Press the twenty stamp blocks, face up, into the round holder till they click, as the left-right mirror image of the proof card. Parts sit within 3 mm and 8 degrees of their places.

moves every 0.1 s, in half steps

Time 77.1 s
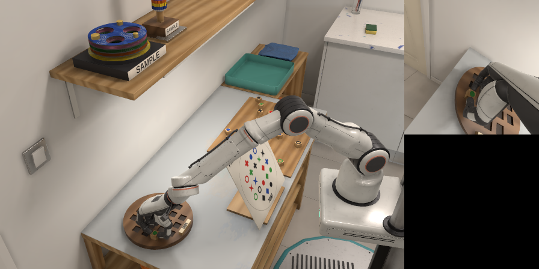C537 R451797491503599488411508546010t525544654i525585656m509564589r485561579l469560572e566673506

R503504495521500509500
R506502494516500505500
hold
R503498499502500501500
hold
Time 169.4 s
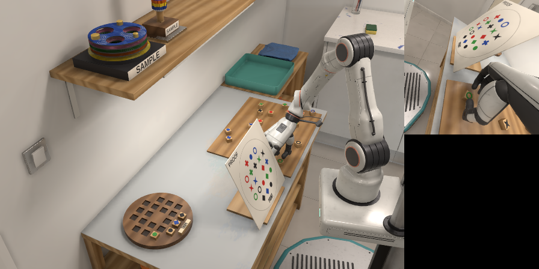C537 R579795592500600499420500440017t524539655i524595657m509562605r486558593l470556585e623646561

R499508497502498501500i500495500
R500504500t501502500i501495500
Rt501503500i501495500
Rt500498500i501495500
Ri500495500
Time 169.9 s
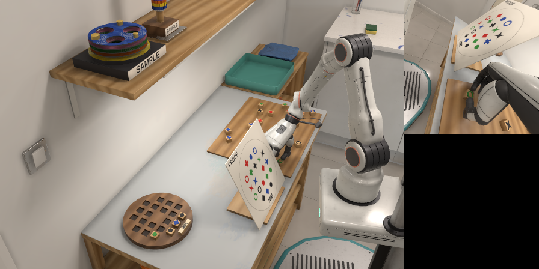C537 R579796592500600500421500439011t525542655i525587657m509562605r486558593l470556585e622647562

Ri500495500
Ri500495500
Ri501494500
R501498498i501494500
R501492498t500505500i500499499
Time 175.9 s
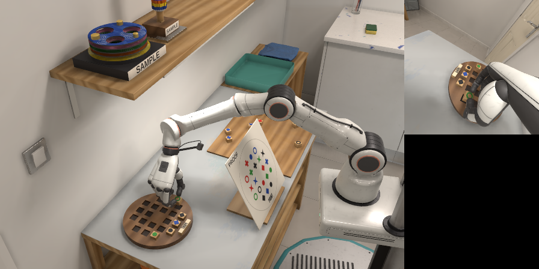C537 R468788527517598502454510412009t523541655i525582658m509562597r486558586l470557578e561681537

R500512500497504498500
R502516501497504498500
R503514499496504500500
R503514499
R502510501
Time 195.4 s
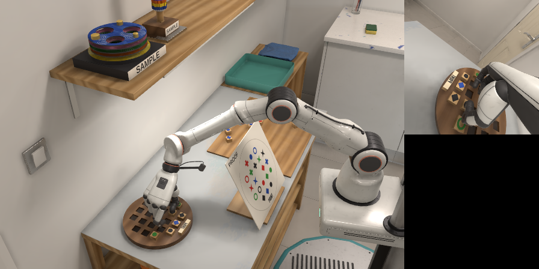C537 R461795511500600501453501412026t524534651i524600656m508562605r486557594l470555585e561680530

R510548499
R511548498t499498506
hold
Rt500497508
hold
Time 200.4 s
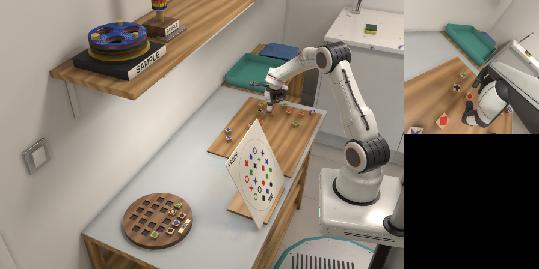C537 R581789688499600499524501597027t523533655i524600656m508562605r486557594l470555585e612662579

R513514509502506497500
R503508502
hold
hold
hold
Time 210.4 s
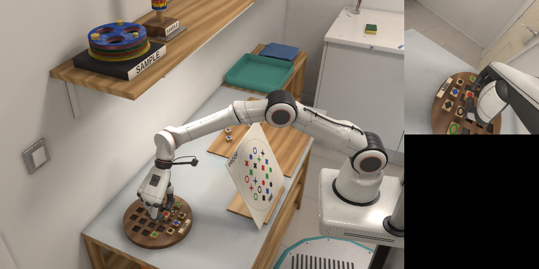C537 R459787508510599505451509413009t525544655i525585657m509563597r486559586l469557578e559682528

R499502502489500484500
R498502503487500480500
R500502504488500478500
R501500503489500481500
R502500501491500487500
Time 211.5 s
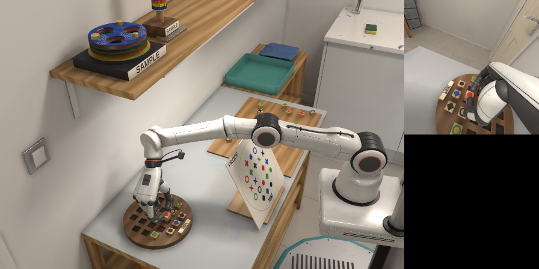C537 R459788508531595492453508412009t525544655i525585657m509563597r486559586l469557578e551706531

R503506499
R502512501
R502516501
R502514501500498500500
R502512501
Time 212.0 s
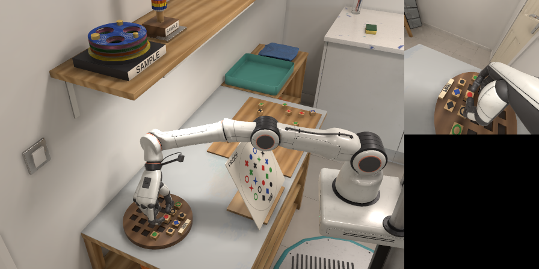C537 R459792508531595493454508411009t525544655i525585657m509563597r486559586l469557578e551709531

R502508501
R503508499
R501508498
R502506501493502503500
R505506503488502507500t499504499
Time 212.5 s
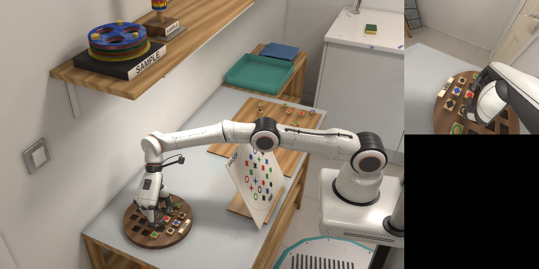C537 R459795508530595490453505412009t525543655i525584657m509563597r486559586l469557578e550711532

R505502503491502506500
hold
hold
hold
hold
R503496499t500502500i500499500
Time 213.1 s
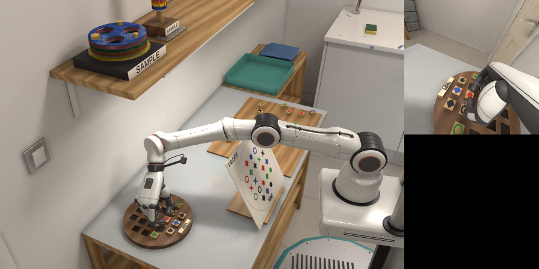C537 R459795508528595487453502412009t524543655i525585657m509563597r486559586l469557578e551708533

Rt501500500i500499500
Rt500499500i500501500
Rt500498500i500502500
R502496501t500497500i500503500
R502492501t500495500i499507500m500500503r500499502l500499502
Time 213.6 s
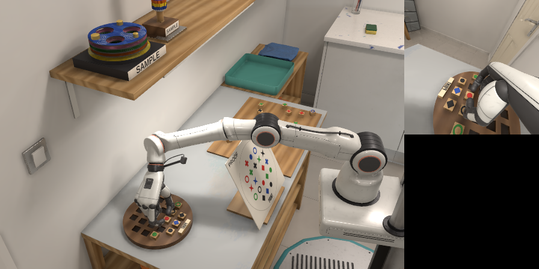C537 R459795508528595487453502412011t524542655i525586657m509563597r486559586l469557578e551707533

R503486499501500503500t499491500i498512500m500499505r500500503
R502482497500500507500t499491500i498512500m500499506r500500503l500500502
R499482490503500514500t499495500i499508499m500500505r500500503l501500502
R498488484504500519500r500500503l501500502
R497492479505500525500r500500503l500500502
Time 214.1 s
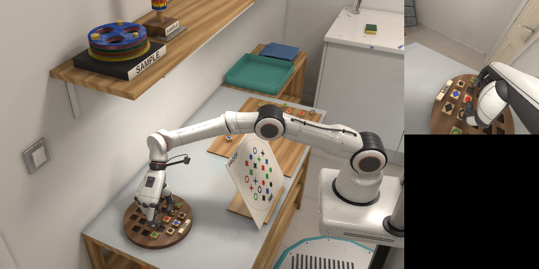C537 R458792506519598489453499412027t523533655i523600656m509562604r486558591l470556582e554696532

R495496478508500529500m499500501r500499502l500500502
R495498478508500529500r500499502l500500502
R498502482506500523500m500500501
R501512491503500514500l501499501
R504522498
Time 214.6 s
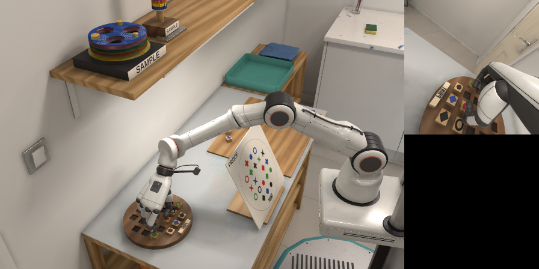C537 R455793501498600495453494412027t523533655i523600656m509562605r486557593l469556584e559683528

R506528502499500502500
R507534500
R510542499t501499502
R511550498
R509548497t501498505
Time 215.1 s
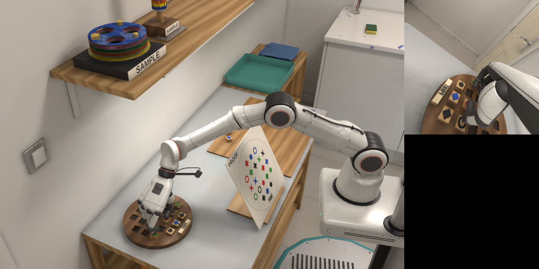C537 R456795502497600496453495412025t523535649i523600656m509562606r486557594l470555584e559683528

hold
Rt501496507
Rt501496508
R508540495t501495509
R503510495t502495510
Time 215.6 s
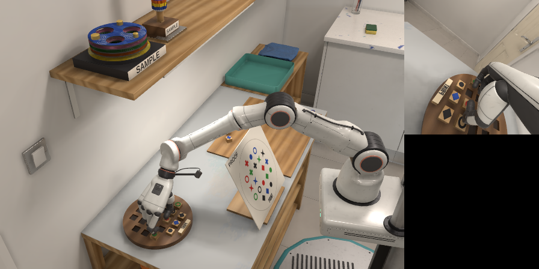C537 R456795502497600497453496412025t522535650i523600656m509562606r486557594l470555584e559683527

R500480500493500500500t502494510
R504470524494508501500t502494508
R512466555496516502500t501495504
R521466585496526502500t500502497
R524470606497534501500t499504494
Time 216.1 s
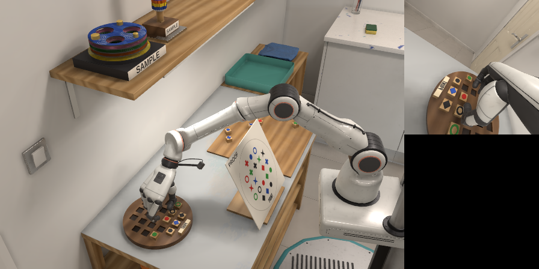C537 R457788512497600496443494418031t524529660i523600656m509562606r486557594l470555584e564675532

R528474618500536500500
R532476623501538498500
R538480622501540498500
R539482620501540498500
R543484621501540498500
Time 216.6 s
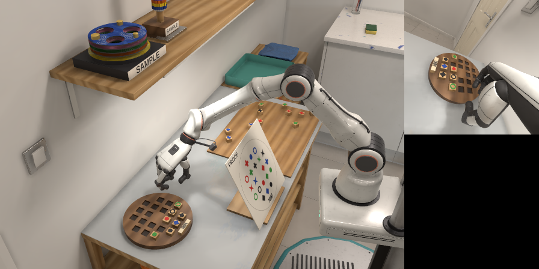C537 R465783542496600496419494441027t523533655i523600656m509562606r486557594l470555584e576663542

R546486620503540499500
R549488620504540498500
R551488616502540497500
R556488617502542497500
R560490613503542499500
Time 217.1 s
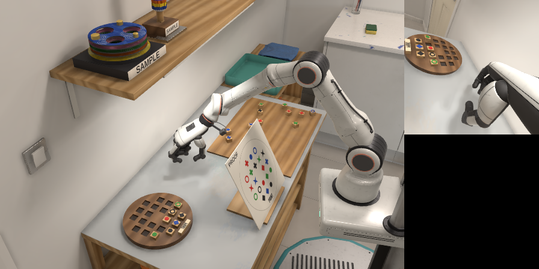C537 R480780578496600498402495481027t523533655i523600656m509562606r486557594l470555584e588656549

R563492609503542499500
R564492611502542497500
R567494610502542497500
R571494608502542497500
R573496604502542497500
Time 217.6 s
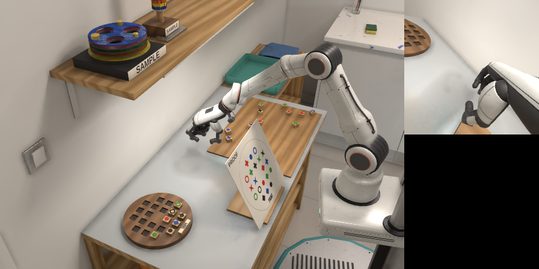C537 R498778609496600499402497522027t523533655i523600656m509562606r486557594l470555584e597652554

R574496603504540498500
R578500600501540498500
R581498600501542498500
R582498598502542497500
R585500598502542497500
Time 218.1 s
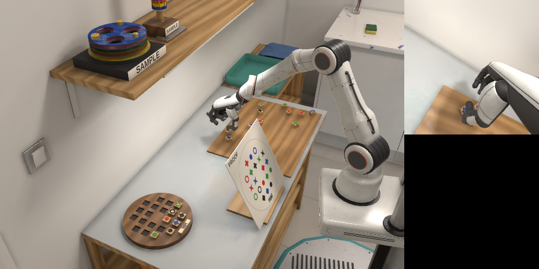C537 R520778637497600500419498558027t523533655i523600656m509562606r486557594l470555584e605651559

R583502592502540497500
R584502588504538498500
R583502582504536498500
R585504579501536498500
R587504580501536498500
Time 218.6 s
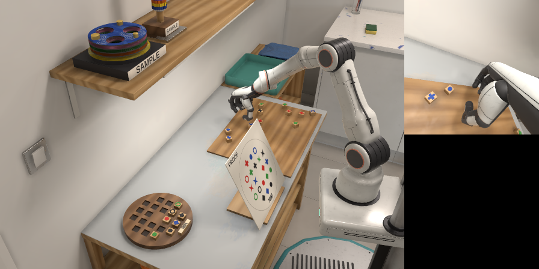C537 R540779658498600500442498581027t523533655i523600656m509562606r486557594l470555584e610652565

R593506581502538497500
R594506582502538497500
R601506584502538497500
R603506583502538497500
R603508581502538497500
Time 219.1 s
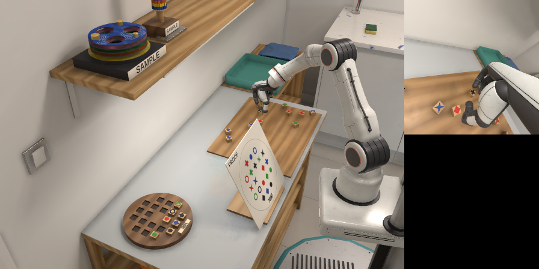C537 R569782682499600500477500597027t523533655i523600656m509562606r486557594l470555584e615656574

R605510577502538497500
R606512576502538497500
R599514568502534497500
R588516559502530497500
R572516547502526497500
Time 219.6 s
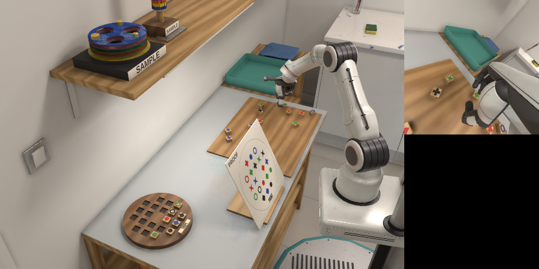C537 R596786701499600499510501600027t523533655i523600656m509562606r486557594l470555584e621664584

R557516537502520497500
R539516525502512497500
R522514514501508498500
R508508505
hold
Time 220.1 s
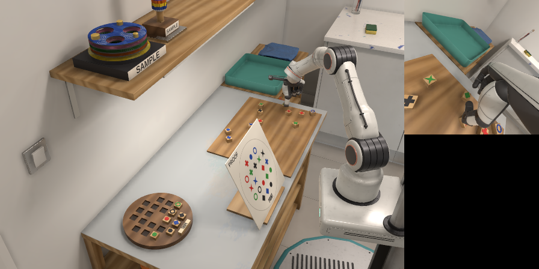C537 R605791706499600499521501598027t523533655i523600656m509562606r486557594l470555584e623669589

hold
hold
hold
hold
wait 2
R498498496
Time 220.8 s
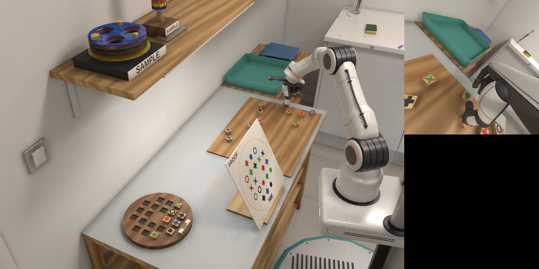C537 R605791707500600499521501598027t523533655i523600656m509562606r486557594l470555584e622669589

hold
hold
hold
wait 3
R502510504502502501500t500503500i500496501
R503520507
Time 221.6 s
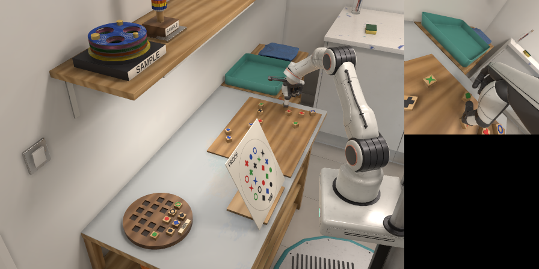C537 R605793707500600500522500598025t523534655i524599657m509562606r486557594l470555584e622669589

R504522505500504500500i500495500
R504516505t501505500i501494500
R501512503i501494500
R500508500t501504500i501495500
Rt500503500i500494500
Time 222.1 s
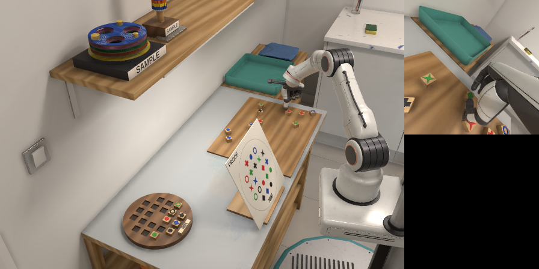C537 R606797708500600500523500597016t524539655i525591657m509562606r486557594l470555584e622673592

Rt500502500i500495500
Rt500503500i500495500
Rt500503500i501494500
Rt500504500i501494500
Rt500504500i501494500
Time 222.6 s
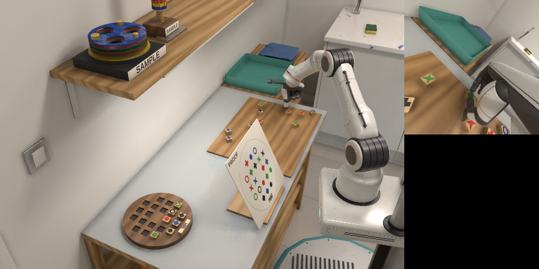C537 R606796708500600500523500597009t524543656i525584658m509562605r486557594l470555584e622673591

R501500498t500501499i500498498m500500499
Rt500502498m500500496r500500497l500501497
Rm500499495r500500496l501500496
Rm500500495r500500496l501500496
Rm500500496r499501496l500501497
